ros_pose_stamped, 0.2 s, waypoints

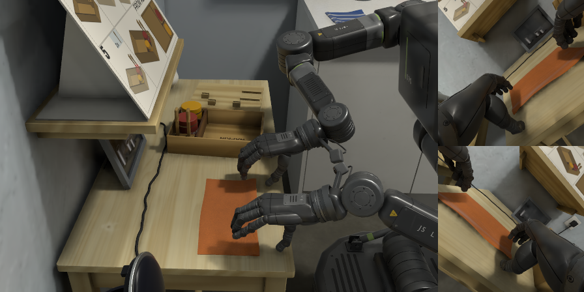R 486 152 31, 42 -1 -91, 90 13 42, 51, tips 15 11 125, 21 77 125, 4 77 125, -12 78 121, -28 80 109. L 490 349 35, 42 -1 -91, -90 15 -42, 78, tips 15 4 123, 21 -89 126, 4 -89 125, -13 -89 121, -27 -92 108. Base. Camera 542 985 641, 3 -85 -53, -100 -4 0
right_pose: {position: {x: 0.4864, y: 0.1521, z: 0.0314}, orientation: {x: 0.644, y: 0.734, z: 0.140, w: 0.164}}
right_gripper: {position: 0.0508}
right_thumb: {thumb_x: 0.0148, thumb_y: 0.0110, thumb_z: 0.1245}
right_index: {index_x: 0.0210, index_y: 0.0769, index_z: 0.1255}
right_middle: {middle_x: 0.0039, middle_y: 0.0767, middle_z: 0.1250}
right_ring: {ring_x: -0.0123, ring_y: 0.0775, ring_z: 0.1214}
right_little: {little_x: -0.0280, little_y: 0.0797, little_z: 0.1091}
left_pose: {position: {x: 0.4900, y: 0.3487, z: 0.0349}, orientation: {x: -0.638, y: 0.739, z: -0.144, w: 0.161}}
left_gripper: {position: 0.0776}
left_thumb: {thumb_x: 0.0154, thumb_y: 0.0036, thumb_z: 0.1232}
left_index: {index_x: 0.0212, index_y: -0.0889, index_z: 0.1257}
left_middle: {middle_x: 0.0042, middle_y: -0.0890, middle_z: 0.1253}
left_ring: {ring_x: -0.0129, ring_y: -0.0894, ring_z: 0.1214}
left_little: {little_x: -0.0272, little_y: -0.0917, little_z: 0.1083}
base: {forward: 0.0000, left: 0.0000, turn_left: 0.000}

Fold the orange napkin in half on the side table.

right_pose: {position: {x: 0.4846, y: 0.1520, z: 0.0460}, orientation: {x: 0.648, y: 0.738, z: 0.121, w: 0.142}}
right_gripper: {position: 0.0481}
right_thumb: {thumb_x: 0.0148, thumb_y: 0.0146, thumb_z: 0.1246}
right_index: {index_x: 0.0206, index_y: 0.0768, index_z: 0.1255}
right_middle: {middle_x: 0.0039, middle_y: 0.0764, middle_z: 0.1251}
right_ring: {ring_x: -0.0125, ring_y: 0.0772, ring_z: 0.1214}
right_little: {little_x: -0.0279, little_y: 0.0798, little_z: 0.1090}
left_pose: {position: {x: 0.4909, y: 0.3478, z: 0.0412}, orientation: {x: -0.643, y: 0.746, z: -0.117, w: 0.131}}
left_gripper: {position: 0.0810}
left_thumb: {thumb_x: 0.0164, thumb_y: 0.0061, thumb_z: 0.1215}
left_index: {index_x: 0.0211, index_y: -0.0890, index_z: 0.1257}
left_middle: {middle_x: 0.0043, middle_y: -0.0891, middle_z: 0.1252}
left_ring: {ring_x: -0.0129, ring_y: -0.0895, ring_z: 0.1214}
left_little: {little_x: -0.0272, little_y: -0.0919, little_z: 0.1084}
